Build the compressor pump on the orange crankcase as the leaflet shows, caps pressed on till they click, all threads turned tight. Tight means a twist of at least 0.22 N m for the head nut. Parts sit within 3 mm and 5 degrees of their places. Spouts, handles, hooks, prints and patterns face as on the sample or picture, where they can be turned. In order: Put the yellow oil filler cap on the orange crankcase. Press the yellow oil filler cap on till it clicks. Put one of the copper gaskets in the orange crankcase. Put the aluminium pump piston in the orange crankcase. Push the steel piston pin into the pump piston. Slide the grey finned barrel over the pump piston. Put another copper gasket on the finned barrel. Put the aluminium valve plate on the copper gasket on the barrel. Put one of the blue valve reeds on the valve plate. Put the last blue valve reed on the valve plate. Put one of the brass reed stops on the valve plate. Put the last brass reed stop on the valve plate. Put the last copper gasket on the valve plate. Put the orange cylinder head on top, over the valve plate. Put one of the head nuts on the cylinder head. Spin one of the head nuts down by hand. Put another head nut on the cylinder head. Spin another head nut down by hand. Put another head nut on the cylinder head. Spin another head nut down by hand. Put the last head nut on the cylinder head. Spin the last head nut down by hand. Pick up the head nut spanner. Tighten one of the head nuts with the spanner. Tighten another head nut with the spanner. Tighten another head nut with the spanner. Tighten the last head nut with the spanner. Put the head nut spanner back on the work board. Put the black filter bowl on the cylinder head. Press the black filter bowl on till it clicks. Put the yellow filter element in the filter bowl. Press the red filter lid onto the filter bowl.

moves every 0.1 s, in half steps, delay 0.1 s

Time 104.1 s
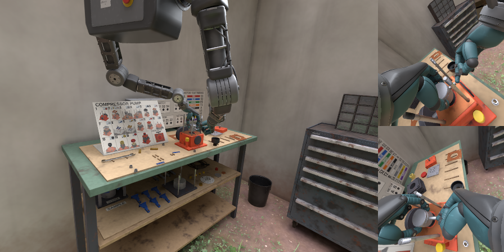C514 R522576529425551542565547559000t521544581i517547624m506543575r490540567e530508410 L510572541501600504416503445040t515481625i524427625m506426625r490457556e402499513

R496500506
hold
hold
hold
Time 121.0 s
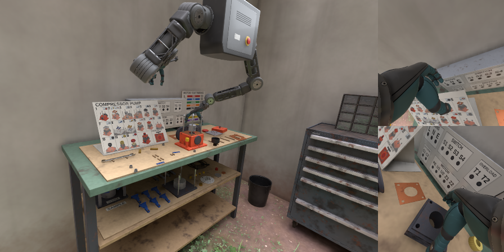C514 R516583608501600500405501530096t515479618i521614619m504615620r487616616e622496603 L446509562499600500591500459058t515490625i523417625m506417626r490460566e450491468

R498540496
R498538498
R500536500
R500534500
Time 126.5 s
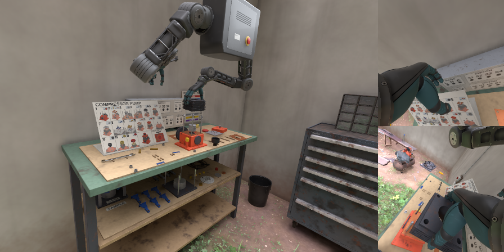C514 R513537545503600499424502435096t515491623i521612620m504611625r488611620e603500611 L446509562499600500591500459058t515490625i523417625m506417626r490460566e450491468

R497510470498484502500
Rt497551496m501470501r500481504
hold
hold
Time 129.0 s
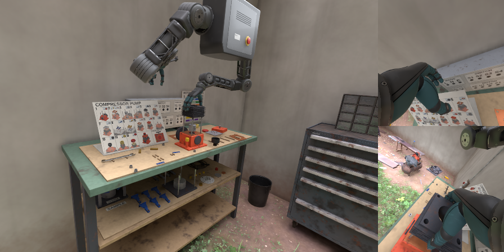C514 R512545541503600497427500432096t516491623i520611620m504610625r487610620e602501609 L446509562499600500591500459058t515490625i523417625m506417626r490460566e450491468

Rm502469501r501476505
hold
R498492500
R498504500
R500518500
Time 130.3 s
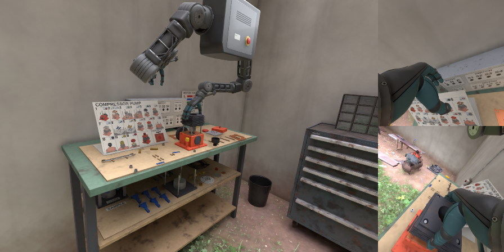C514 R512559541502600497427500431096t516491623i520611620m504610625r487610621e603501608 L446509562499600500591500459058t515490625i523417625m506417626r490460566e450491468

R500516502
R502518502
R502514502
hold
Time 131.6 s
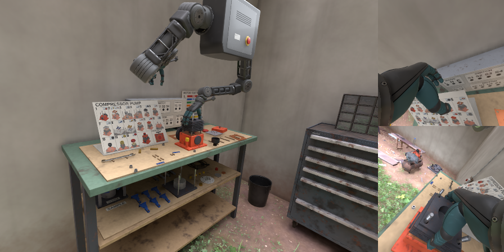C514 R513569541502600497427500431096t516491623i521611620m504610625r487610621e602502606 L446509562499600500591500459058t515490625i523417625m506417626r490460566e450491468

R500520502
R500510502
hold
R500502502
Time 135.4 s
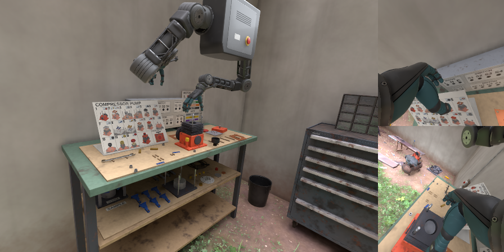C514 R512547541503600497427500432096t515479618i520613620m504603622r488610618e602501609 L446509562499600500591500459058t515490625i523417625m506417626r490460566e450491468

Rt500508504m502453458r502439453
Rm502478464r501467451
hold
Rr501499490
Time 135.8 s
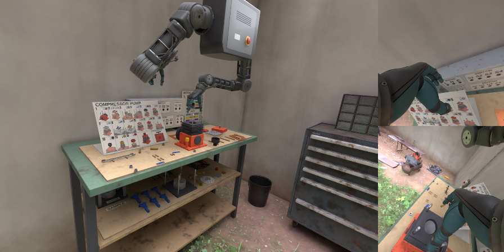C514 R512547541503600497427500432072t515488623i516606624m506544575r489540569e602501609 L446509562499600500591500459058t515490625i523417625m506417626r490460566e450491468

hold
R500500502t500508501i499492502
R496496514t500516501i499483500
R487494530500502500500t500515498i500484498
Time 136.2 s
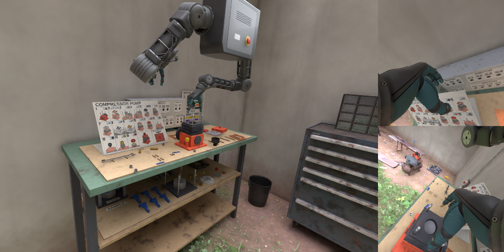C514 R512547541503600497427500432064t515493624i515601625m506544574r490540566e602501609 L446509562499600500591500459058t515490625i523417625m506417626r490460566e450491468

R476488557502506500500t500512492i500488492
R470490581502508500500t501512484i501488483
R468514587502508500500t501510486i501489486
R468546581502506500500t501512490i501490491
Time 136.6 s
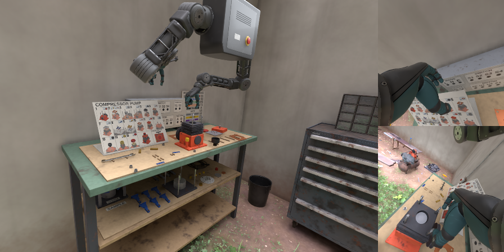C514 R507545554503600498424501435034t516512613i515579612m506544574r490540566e602499614 L446509562499600500591500459058t515490625i523417625m506417626r490460566e450491468

R470572567502506500500t500508497i500496500m500500499r500500499
R474586561t500500499i501497500m500500501r500500499
R476592559500504502500t500504498i501495498m499500500
R476592559500506502500t501516494i503483492m500500498r500500498
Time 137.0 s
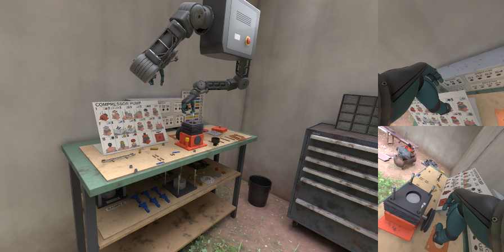C514 R502560568503600499422501437024t516519607i517573608m506543574r490540566e600497618 L446509562499600500591500459058t515490625i523417625m506417626r490460566e450491468

R476592557t500502499i500497499m500500499r500500501
R475592555502504502500t500497501i499505502m500500501r500500501
R474592559502506502500
R476590557
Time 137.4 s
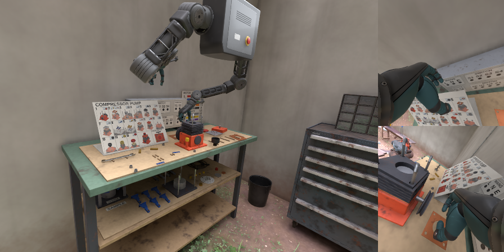C514 R497579580502600499420501440017t516524606i517569607m506543574r490540566e595497618 L446509562499600500591500459058t515490625i523417625m506417626r490460566e450491468

R479582553502504500500
R481572548502504500500
R487552534
R493534522500502500500
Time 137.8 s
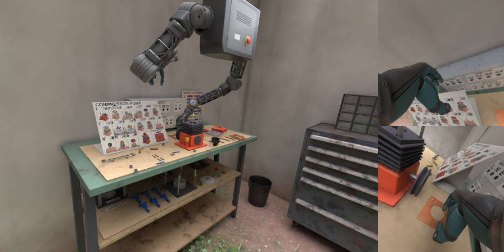C514 R493595590502600499418501442020t516522606i517571607m506543574r490540566e586499616 L446509562499600500591500459058t515490625i523417625m506417626r490460566e450491468

R496516510
hold
hold
hold
hold
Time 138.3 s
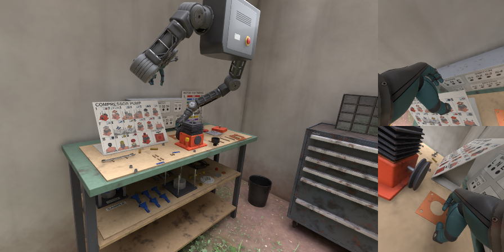C514 R492598592502600499418501443020t516522606i517571607m506543574r490540566e583500615 L446509562499600500591500459058t515490625i523417625m506417626r490460566e450491468

hold
R502500500
R502502500
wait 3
R502508492
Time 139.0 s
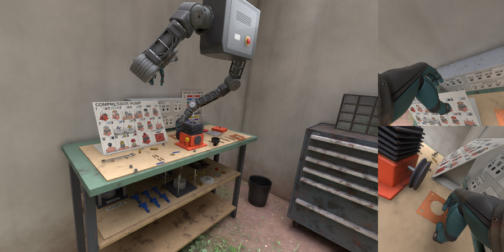C514 R493598592502600499418501443020t516522606i517571607m506543574r490540566e583500615 L446509562499600500591500459058t515490625i523417625m506417626r490460566e450491468

R504518486
R507528480
R504532482
R504532488
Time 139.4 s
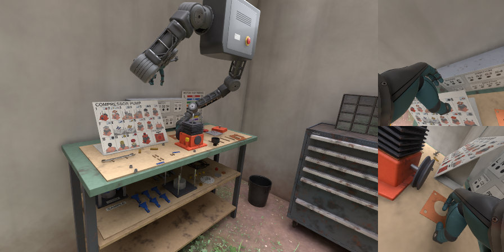C514 R494603589502600499418501443020t516522606i517571607m506543574r490540566e582501612 L446509562499600500591500459058t515490625i523417625m506417626r490460566e450491468

R502528496
R500518502
hold
Rt500500501
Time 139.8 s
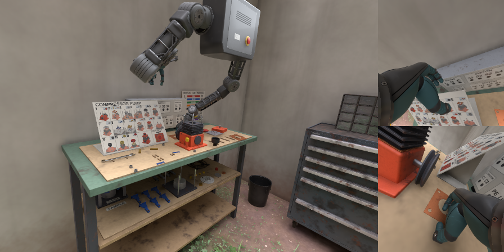C514 R494607588502600499418501443020t517522605i517571606m506543574r490540566e580502610 L446509562499600500591500459058t515490625i523417625m506417626r490460566e450491468

Ri500501502
Rt500504501i500497502
hold
Rt500505500i500496501
Ri500496501
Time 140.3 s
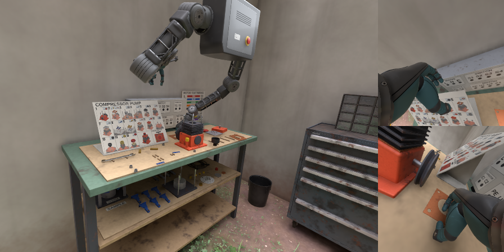C514 R493606588502600499418501443016t517525606i517568607m506543574r490540566e580502610 L446509562499600500591500459058t515490625i523417625m506417626r490460566e450491468

R504506500i500496501
Rt500497501i501496501
Ri501496501
Ri501496501
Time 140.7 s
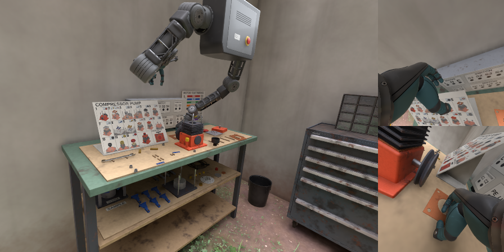C514 R493606588501600499418500443013t517526606i518564607m506543574r490540566e580502610 L446509562499600500591500459058t515490625i523417625m506417626r490460566e450491468

Ri500496501
Ri500496500
Rt500499500i500498500
Rt500504499i500497499m500500499r500500499
Rt501509497i501493496m500500497r500500497
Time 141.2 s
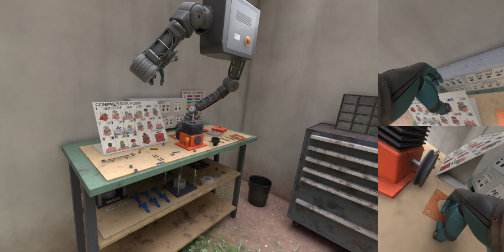C514 R493606588501600499418500443013t517524606i518561607m506543574r490540566e580502610 L446509562499600500591500459058t515490625i523417625m506417626r490460566e450491468

Rt501513496i502489494
Rt501511496m500500497r500500497
Rm500500497r500500497
Rm500500497
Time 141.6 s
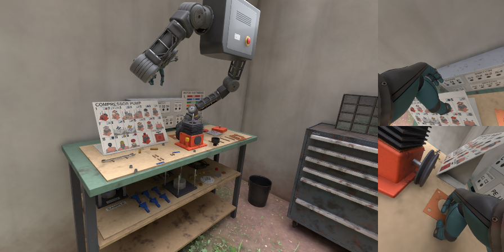C514 R493606589502600499418501443011t517527607i518563608m506544570r490540562e580502610 L446509562499600500591500459058t515490625i523417625m506417626r490460566e450491468

Rm500500497r500500497
hold
Rm500500497r500501497
hold
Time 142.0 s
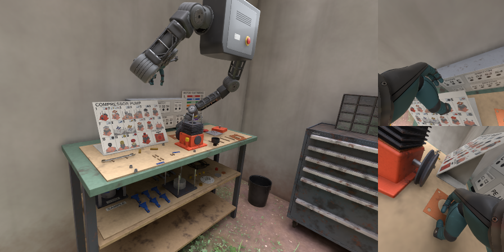C514 R493606589502600499418501443011t518528607i518563608m506544567r490540559e580502610 L446509562499600500591500459058t515490625i523417625m506417626r490460566e450491468

R504500500m500500497r500501498
R504490498
R502476498
R500460500i503486492m500501499r500501499
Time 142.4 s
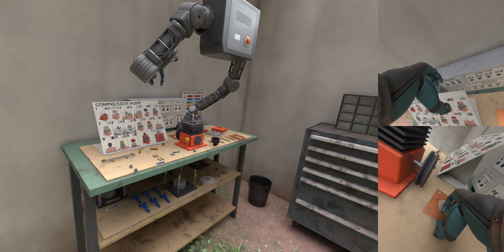C514 R494604588502600499418501443010t518528607i518563609m506544564r490541557e582502611 L446509562500600500591500459058t515490625i523417625m506417626r490460566e450491468

R498452502e521486529
R500448500
R500458500
R500472500
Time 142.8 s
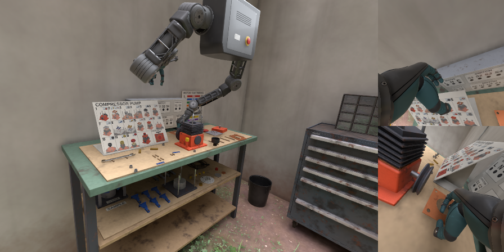C514 R494596588502600500418501443010t518528607i521563609m506545563r490542556e585500615 L446509562500600500591500459058t515490625i523417625m506417626r490460566e450491468

hold
hold
hold
hold
R500496500
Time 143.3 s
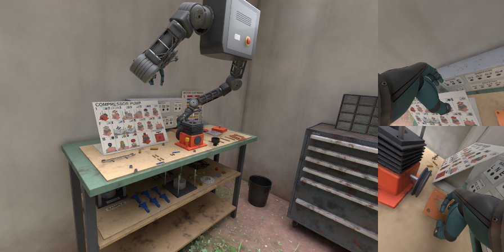C514 R494594588502600499418501443010t518528607i521563609m506545563r490542556e587499617 L446509562499600500591500459058t515490625i523417625m506417626r490460566e450491468

R500490498
R502482498
R504476496
R506468494
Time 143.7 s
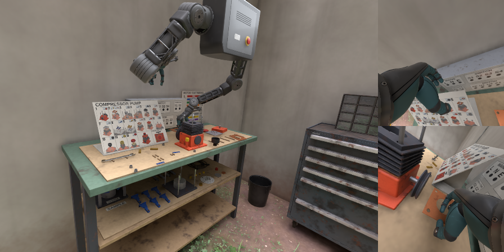C514 R494591588502600499418501443010t518528607i521563609m506545563r490542556e588499617 L446509562499600500591500459058t515490625i523417625m506417626r490460566e450491468

R508460492
R510450488
R512444486
R512436482
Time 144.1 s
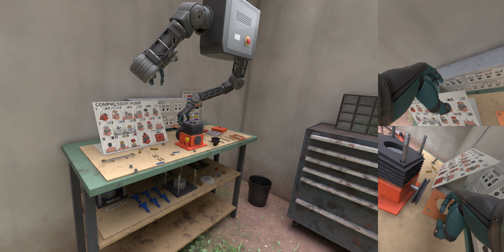C514 R496583586502600499418501443010t518528607i521563609m506545563r490542556e592497619 L446509562500600500591500459058t515490625i523417625m506417626r490460566e450491468

R513432480
R515430476500498502500
R517432472
R519434470
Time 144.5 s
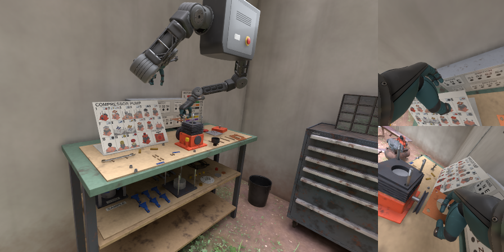C514 R499567581501600500418501442010t518528607i521563609m506545563r490542556e599494622 L446509562500600500591500459058t515490625i523417625m506417626r490460566e450491468

R517434470500500502500
R517434470
R517434468500498502500t501508495r500501500
R521440465
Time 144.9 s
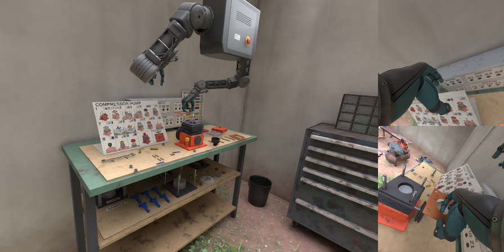C514 R502554575500600500419500442010t518528607i521563609m506545563r490543556e603493623 L446509562500600500591500459058t515490625i523417625m506417626r490460566e450491468

R523448461500498502500
R525460453498498502500
R529472447498496504500
R534486443
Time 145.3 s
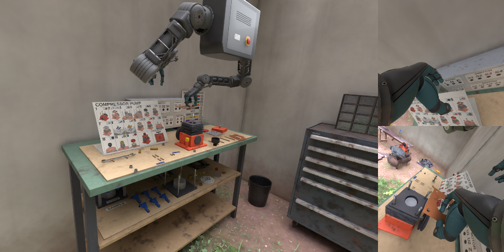C514 R507545566498600500420498440010t518528607i521563609m506545563r490543556e607493621 L446509562500600500591500459058t515490625i523417625m506417626r490460566e450491468

R536498441500498504500
R532508443500498504500
R527516449
R523522459500498502500
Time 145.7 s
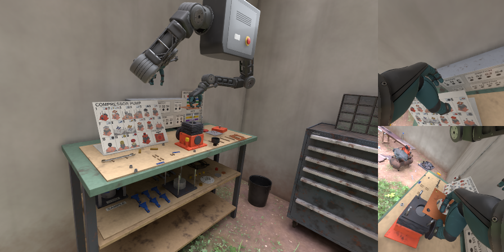C514 R514546554496600500421497439010t518528607i521563609m506545563r490543556e611495615 L446509562500600500591500459058t515490625i523417625m506417626r490460566e450491468

R519524466
R517522472500498502500
R511516480
R508512486
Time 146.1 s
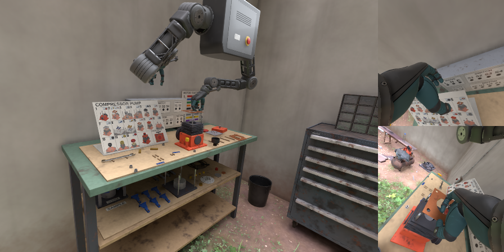C514 R517550549495600500421496438010t518528607i521563609m506545563r490543556e613496612 L446509562499600500591500459058t515490625i523417625m506417626r490460566e450491468

R504508492
Rt502508495
hold
hold
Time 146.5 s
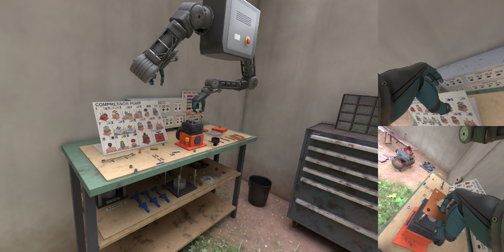C514 R518552547495600500421496438010t519528607i521563609m506545563r490543556e614497611 L446509562499600500591500459058t515490625i523417625m506417626r490460566e450491468

hold
R500504502500496504500
R500510502502492506500
R502512502502492504500
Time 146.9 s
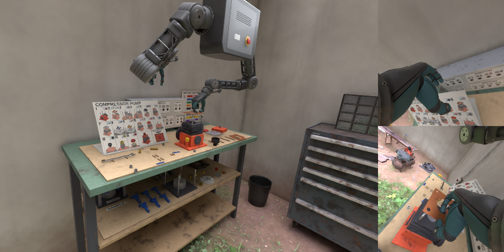C514 R518553548493600500423495436010t519528607i521563609m506545563r490543556e614496612 L446509562499600500591500459058t515490625i523417625m506417626r490460566e450491468

R500508498
R500508498500498500500
R500508498
R500508500
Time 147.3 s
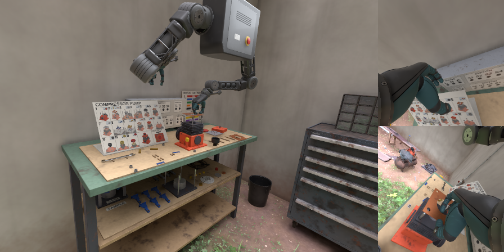C514 R518555548492600501425495435010t519528607i521563609m506545563r490543556e614496612 L446509562499600500591500459058t515490625i523417625m506417626r490460566e450491468

R500510500
R500512500
R500514500
R500510500
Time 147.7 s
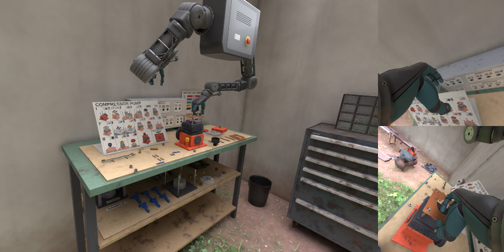C514 R518557548492600501425495435010t519528607i521563609m506545563r490543556e613496612 L446509562499600500591500459058t515490625i523417625m506417626r490460566e450491468

hold
R500500500
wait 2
R500510500500500498500
R500520500498500496500
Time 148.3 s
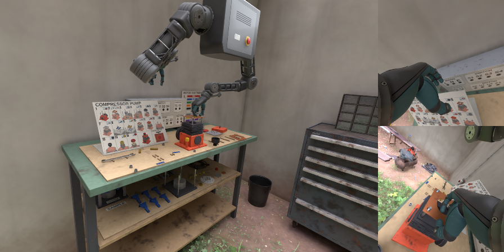C514 R518558548492600501425495435010t519528607i521563609m506545563r490543556e613497611 L446509562499600500591500459058t515490625i523417625m506417626r490460566e450491468

R498526500498500494500
R498526502498500494500
R498526500498500496500
R500524500498500498500
